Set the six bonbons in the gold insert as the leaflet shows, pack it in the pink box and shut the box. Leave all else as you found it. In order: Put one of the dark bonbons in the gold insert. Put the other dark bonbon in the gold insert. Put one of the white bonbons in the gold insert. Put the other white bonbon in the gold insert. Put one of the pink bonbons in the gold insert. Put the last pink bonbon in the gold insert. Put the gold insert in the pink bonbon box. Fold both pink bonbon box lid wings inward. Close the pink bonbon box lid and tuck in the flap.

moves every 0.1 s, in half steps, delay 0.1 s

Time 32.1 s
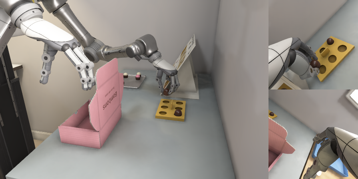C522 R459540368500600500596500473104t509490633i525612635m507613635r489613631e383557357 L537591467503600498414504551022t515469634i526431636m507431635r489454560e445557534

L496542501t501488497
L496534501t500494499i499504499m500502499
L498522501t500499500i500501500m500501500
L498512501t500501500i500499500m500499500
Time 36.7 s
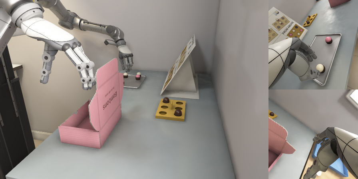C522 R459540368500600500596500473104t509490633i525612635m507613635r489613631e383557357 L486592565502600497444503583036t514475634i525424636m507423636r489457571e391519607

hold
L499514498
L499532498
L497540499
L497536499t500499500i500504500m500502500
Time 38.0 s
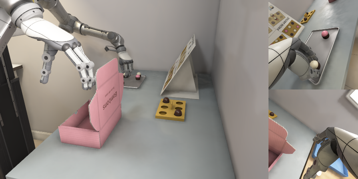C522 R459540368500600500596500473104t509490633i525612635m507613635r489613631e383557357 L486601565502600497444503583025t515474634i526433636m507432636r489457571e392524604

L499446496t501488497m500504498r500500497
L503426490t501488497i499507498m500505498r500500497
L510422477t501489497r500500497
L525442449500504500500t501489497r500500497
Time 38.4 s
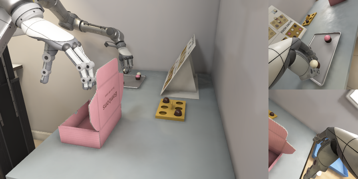C522 R459540368500600500596500473104t509490633i525612635m507613635r489613631e383557357 L486592564502600497444503583023t515470634i526432635m507431635r489457567e392519607

L540466423500506500500t500489498r500499497
L549486407500506500500t500489498r500499497
L551494402500506500500t500489498r500499497
L549496401499508498500t500489497
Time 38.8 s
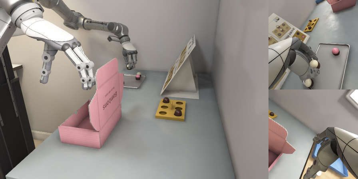C522 R459540368500600500596500473104t509490633i525612635m507613635r489613631e383557357 L494584550502600497446503584023t515471634i526433635m507431635r489456563e402520605

L549496401499508498500t500489497r500499498e576550452
L549496401499508498500t500489497e575550446
L550496400499506498500t500489497r500498499
L550496400499506498500t500489497
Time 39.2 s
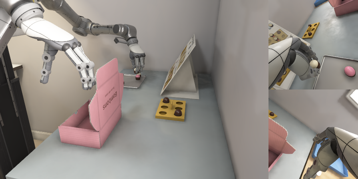C522 R459540368500600500596500473104t509490633i525612635m507613635r489613631e383557357 L505584530501600497451503587023t515471634i526433635m507431635r489455561e417530596

L549498401499506498500t500489497
L549496403500506500500t500489497
L549496403499506498500t500489497
L549496403499508498500t500489498
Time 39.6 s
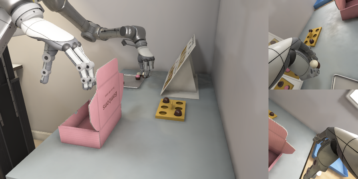C522 R459540368500600500596500473104t509490633i525612635m507613635r489613631e383557357 L517584507501600497455503589022t515471634i526433635m507431635r489453560e438538580

L549498403499508498500t500489498
L549496403499506498500t500489498
L549496403499506498500t500489497
L549496403499506498500t500489497
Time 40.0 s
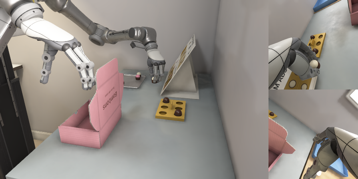C522 R459540368500600500596500473104t509490633i525612635m507613635r489613631e383557357 L527584489501600497460503591023t515471634i526433635m507431635r489453560e449540567

L549498403499506498500t500489497
L549498403499508498500t500489497
L549500403499508498500t499489497
L546510410t499489497
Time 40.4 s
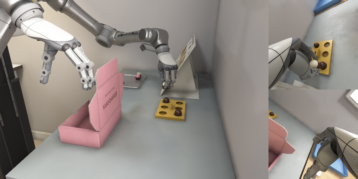C522 R459540368500600500596500473104t509490633i525612635m507613635r489613631e383557357 L537585469500600497465503593022t515471634i526433635m507431635r489453560e462538549

L541520419499502498500t499489497
L530522441t499489498
L520520458t499489498
L510512481t499489498
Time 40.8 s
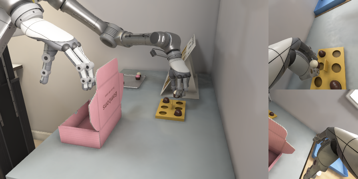C522 R459540368500600500596500473104t509490633i525612635m507613635r489613631e383557357 L546588452500600497467503594023t515471634i526433635m507431635r489453560e470535530

Lt499489497
Lt499489497
Lt499489497
Lt499489497
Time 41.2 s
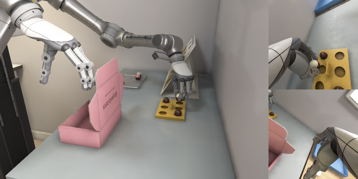C522 R459540368500600500596500473104t509490633i525612635m507613635r489613631e382557357 L548590449501600497467503594023t515471634i526433635m507431635r489453560e471535527

Lt499489497
L499500503t499489497
Lt499489497
Lt499489497
Lt499489497
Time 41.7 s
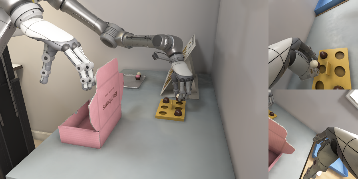C522 R459540368500600500596500473104t509490633i525612635m507613635r489613631e382557357 L548590450501600497467503594023t515471634i526433635m507431635r489453560e471535527

Lt499489498
Lt499489498
L498506501t499489497
L496524501t499488497
L496538500t499489497
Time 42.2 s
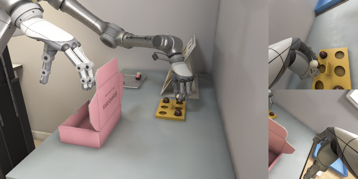C522 R459540368500600500596500473104t509490633i525612635m507613635r489613631e383557357 L548591450501600497467503594022t515471634i526433635m506432635r489453560e471535527

L496540501t498489497i498507498
L498532501t499494499i499504499m500502499
L498522501t500499500i501500500m500501500
L498512501t500501500i501499500m500499500
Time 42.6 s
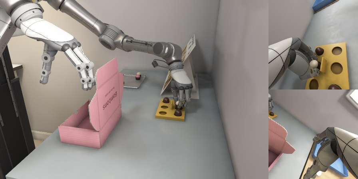C522 R459540368500600500596500473104t509490633i525612635m507613635r489613631e383557357 L548599449501600497467503594023t515471634i526433636m507431635r489453560e469537524

Li500499500m500499500
Lt500501500i499499500m500499500
Li499499500m500499500
Lt499505500i500495500m500494500
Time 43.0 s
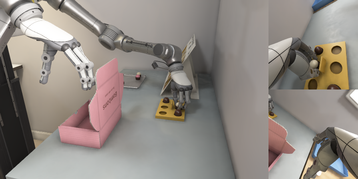C522 R459540368500600500596500473104t509490633i525612635m507613635r489613631e382557357 L548600449501600497467503594026t515472634i526431636m507430635r489453560e469537523

Lt499506500i500492500m500494500r500502505
Lt499507500i500494500
Lt499506500r500501506
L497490503r500501506
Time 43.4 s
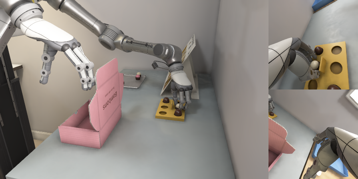C522 R459540368500600500596500473104t509490633i525612635m507613635r489613631e383557357 L548600449501600497467503594037t514477634i526423636m507424635r489455566e469537523

L497466503
L496440506t500499500r500501504
L488424518t501496500
L477428539500494500500
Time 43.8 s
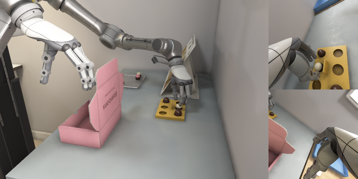C522 R459540368500600500596500473104t509490633i525612635m507613635r489613631e383557357 L547590451501600497467503594039t514478634i526423636m507424635r489456571e470536529

L462452567500486500500
L451478588500478500500
L446494601501476502500
L445496604499476503500
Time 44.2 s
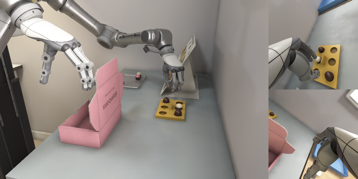C522 R459540368500600500596500473104t509490633i525612635m507613635r489613631e383557357 L540583464503600497456504590036t514476634i526423636m507424635r489456571e464539542

L442500603499478503500e428526583
L444500602501478502500
L447500603501478502500
L449498604501478502500
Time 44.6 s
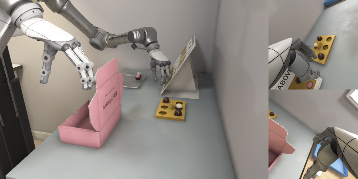C522 R459540368500600500596500473104t509490633i525612635m507613635r489613631e383557357 L529583485502600497442504582036t514476634i526423636m507424635r489456571e449544560

L452500606500476500500
L457502608500476500500
L460504611501478502500
L467504612501478502500
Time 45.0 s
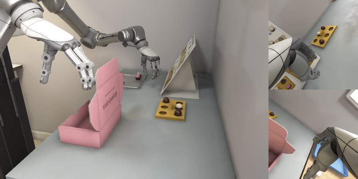C522 R459540368500600500596500473104t509490633i525612635m507613635r489613631e383557357 L519583507503600497430504571036t514476634i526423636m507424635r489456571e432545576

L473504610501478502500
L476506611503478501500e437484542
L480506611502478499500e439484537
L481506613500478500500e442482534
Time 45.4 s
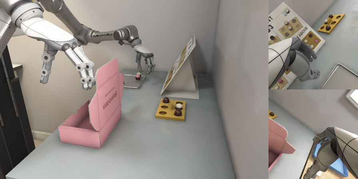C522 R459540368500600500596500473104t509490633i525612635m507613635r489613631e383557357 L514584530503600498419504559036t514476634i526423636m507424635r489456571e418541587

L483506613500476500500
L481510609502476499500
L480518601503484501500
L479524586503492501500
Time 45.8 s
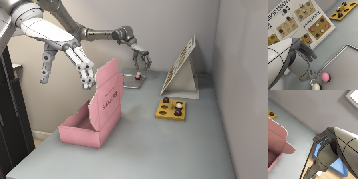C522 R459540368500600500596500473104t509490633i525612635m507613635r489613631e383557357 L511586554503600498411504545036t514476634i526423636m507424635r489456571e405537594

L481524566
L485520543
L491510521
L496502506
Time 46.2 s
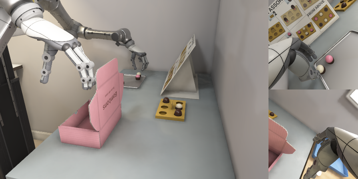C522 R459540368500600500596500473104t509490633i525612635m507613635r489613631e383557357 L508591566503600498410503543036t514476634i526423636m507424635r489456571e399533598

hold
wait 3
L497496497
hold
hold
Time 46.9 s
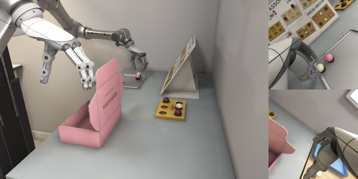C522 R459540368500600500596500473104t509490633i525612635m507613635r489613631e383557357 L507592566503600499410503543036t514476634i526423636m507424635r489456571e399533598

L499516496
L499532496
L499540496
L497536497i500503500m500502500
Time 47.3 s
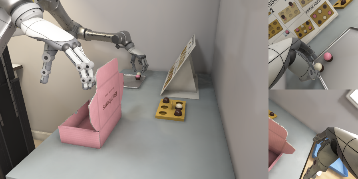C522 R459540368500600500596500473104t509490633i525612635m507613635r489613631e383557357 L508596566503600499410503544036t514476634i526423636m507424635r489456571e399535597

L497528499t501496500i500506499m500505500
L497516499i500506499
L497506499i500505500m500505500
Lt500497500i500504500m500505500
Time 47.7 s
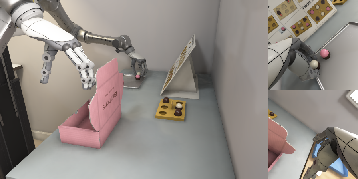C522 R459540368500600500596500473104t509490633i525612635m507613635r489613631e383557357 L507601566503600499410503544028t515473634i526429635m507428635r489456571e399537595

L497498499t500497500i500504500m500505500
Lt500501500i500505500m500505500
Lt500498500i500501500m500501500
Lt501493498i499501499m500502498r500500498
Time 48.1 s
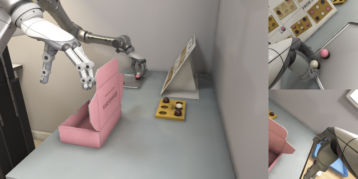C522 R459540368500600500596500473104t509490633i525612635m507613635r489613631e383557357 L507602566503600499410503544024t515473634i526433636m507433636r489456571e399537595

Lt501487497i499502499m500503498r500500497
Lt501488497i499504498m500504498r500500497
L497494499t501490498i499506498m500505498r500500497
L497470499t500490498m500506498r500500497
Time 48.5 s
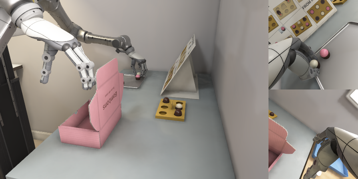C522 R459540368500600500596500473104t509490633i525612635m507613635r489613631e383557357 L507602566503600499410503543022t515470633i526432635m507432635r489456568e399537595

L499444496t500490498r500500497
L501424487t500490498i499505499m500505498r500500497
L505420474t500489498r500499497
L509440453500512500500t500489498r500499497e526486507
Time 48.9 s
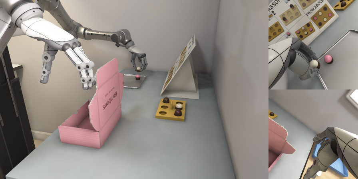C522 R459540368500600500596500473104t509490633i525612635m507613635r489613631e383557357 L508590564503600499410503543022t515471634i525432635m507432635r489456564e399534597

L514466434500526500500t500489498r500499497e543492500
L518488411498534501500t500490497r500499498
L521494397498534501500t500490497r500499498
L523496390500534500500t500490497r500499499
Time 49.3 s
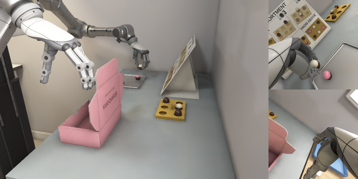C522 R459540368500600500596500473104t509490633i525612635m507613635r489613631e383557357 L511585549503600498419503559022t515471634i525432635m507432635r489455561e407532598

L524496387500536500500t500490498
L522496388500536500500t500490498
L523496390497534499500t500490498
L522498388497534499500t500489498
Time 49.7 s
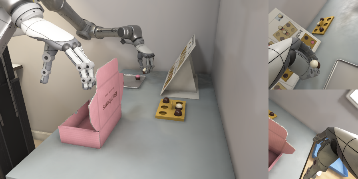C522 R459540368500600500596500473104t509490633i525612635m507613635r489613631e383557357 L516584526502600498436502577022t515471634i525432635m507432635r489454560e423534591

L522498388498534501500t500489498
L523496390500534500500t500489498
L524496387499536498500t500490497e579512428
L524496389497536499500t500490497
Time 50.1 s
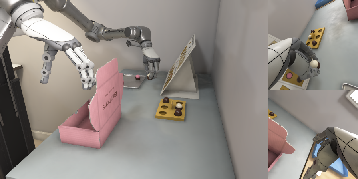C522 R459540368500600500596500473104t509490633i525612635m507613635r489613631e383557357 L522584503501600498457503590022t515471634i525432635m507432635r489454560e439536580

L523496390498534501500t500490497
L523496390500534500500t500490498
L521496392499534498500t500490498
L520496404499536498500t500490498
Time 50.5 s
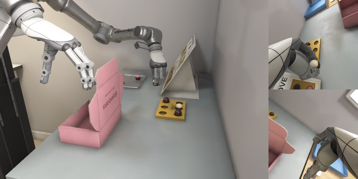C522 R459540368500600500596500473104t509490633i525612635m507613635r489613631e383557357 L527585478500600497484503599022t515471634i525432635m507432635r489454560e458536559

L517500418500534500500t500489498i500505499
L516508421500522500500t500489498
L515518419t500489497
L513522430499502498500t500489497
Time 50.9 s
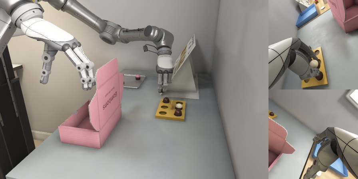C522 R459540368500600500596500473104t509490633i525612635m507613635r489613631e383557357 L531586462499600497501503600022t515470634i526432635m507432635r489454560e467534547

L508520449t500490497
L503512475t500490497
Lt500490497
Lt500490497
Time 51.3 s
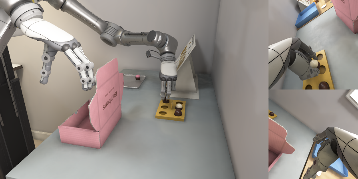C522 R459540368500600500596500473104t509490633i525612635m507613635r489613631e383557357 L533590453500600497502503600022t515470634i526432635m507432635r489454560e469535536

Lt500490498
Lt500490498
Lt500490498
L499498503t500489498
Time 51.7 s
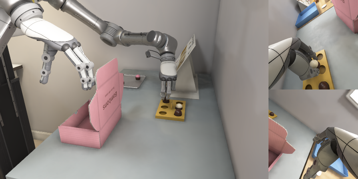C522 R459540368500600500596500473104t509490633i525612635m507613635r489613631e383557357 L533590453500600497501503600022t515471634i526432635m507432635r489454560e469535536

Lt500489498
L499498503t500490497
Lt500490497
Lt500490497
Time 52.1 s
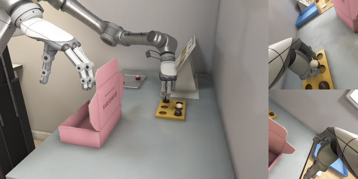C522 R459540368500600500596500473104t509490633i525612635m507613635r489613631e383557357 L533590454500600497501503600022t515470634i526432635m507432635r489454560e469535536

Lt500490498m500505499
L498506501t500490498
L498524501t500490498
L498538501t500489497m499505498
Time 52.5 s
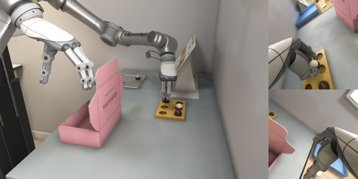C522 R459540368500600500596500473104t509490633i525612635m507613635r489613631e383557357 L533591454500600497501503600022t515471634i526432635m507432636r489454560e469535536

L498540501t500489497
L498532501t500495499i499503499m500502499
L498522501t500501500i500501500m501500500
L498512501i500499500m501499500
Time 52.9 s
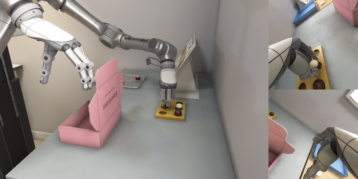C522 R459540368500600500596500473104t509490633i525612635m507613635r489613631e383557357 L533599453500600497502503600023t515471634i526432636m507432636r489454560e468537533

hold
Lt500501500i500499500m500499500
Li500498500m500499500
Lt499505500i500494500m500494500
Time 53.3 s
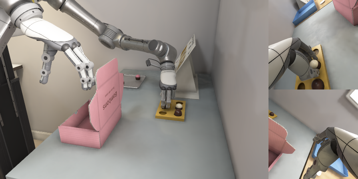C522 R459540368500600500596500473104t509490633i525612635m507613635r489613631e383557357 L533600453500600497501503600026t515472634i526430636m507430636r489454560e468537533

Lt499507500i500493500m500492500r500502505
Lt499507501m499494500r500501506
Lt499506501i499498500r500501507
Lr500501506
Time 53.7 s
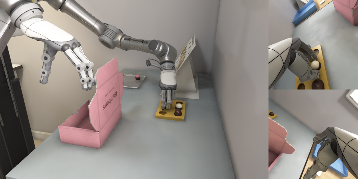C522 R459540368500600500596500473104t509490633i525612635m507613635r489613631e383557357 L533600453500600497501503600037t514477634i526424636m507423636r489455565e468537533

L497492503
L497468503t499504500r500501503
L496444506t500500499
L489426515t501496500
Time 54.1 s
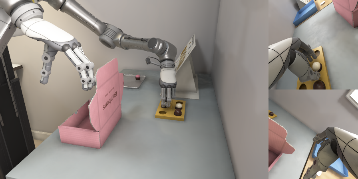C522 R459540368500600500596500473104t509490633i525612635m507613635r489613631e383557357 L533596454500600497501503600042t513481634i525424636m506423636r489457571e468537534

L478430530500496500500t501495500
L462452556498486501500
L449480577499478503500
L441496590499476503500t500499500
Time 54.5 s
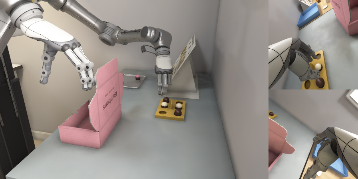C522 R459540368500600500596500473104t509490633i525612635m507613635r489613631e383557357 L526584464501600497493503600037t514476634i525424636m506423636r489457571e462537550

L440502591500478500500
L438504592500478500500
L437504594501478502500
L437502594501478502500
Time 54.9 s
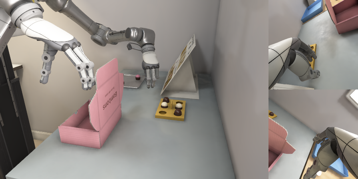C522 R459540368500600500596500473104t509490633i525612635m507613635r489613631e383557357 L515585480502600497479504598036t514476634i525424636m506423636r489457571e451539565

L438502592501478502500
L438504592501476502500e407498570
L438504594500476500500e403494565
L438504594500478500500e402486563
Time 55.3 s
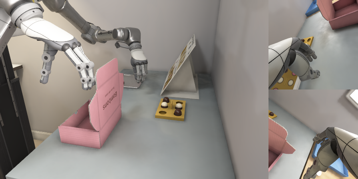C522 R459540368500600500596500473104t509490633i525612635m507613635r489613631e383557357 L503585499502600497463504593036t514475634i525424636m506423636r489457571e433539582

L438504592501478502500
L441504588501474502500
L443508583501474502500
L447516577
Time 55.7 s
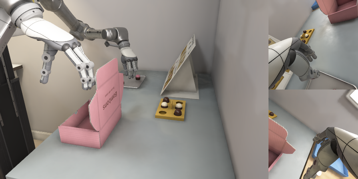C522 R459540368500600500596500473104t509490633i525612635m507613635r489613631e383557357 L491586518502600497447504585036t514475634i525424636m506423636r489457571e412535594

L451524571
L462526556
L474522538
L488510518
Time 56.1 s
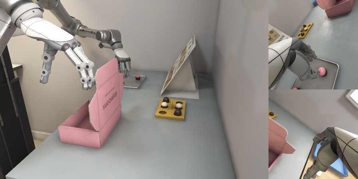C522 R459540368500600500596500473104t509490633i525612635m507613635r489613631e383557357 L482591531502600497444503583036t514475634i525424636m506423636r489457571e397528601

L495502504
hold
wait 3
L497498497
hold
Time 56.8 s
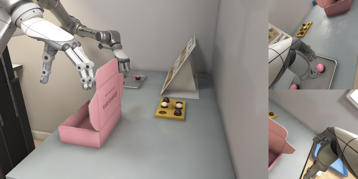C522 R459540368500600500596500473104t509490633i525612635m507613635r489613631e383557357 L481592533502600497444503583036t514475634i525424636m506423636r489457571e396527602

hold
hold
L496516500
L496534500
L497540499e491528482
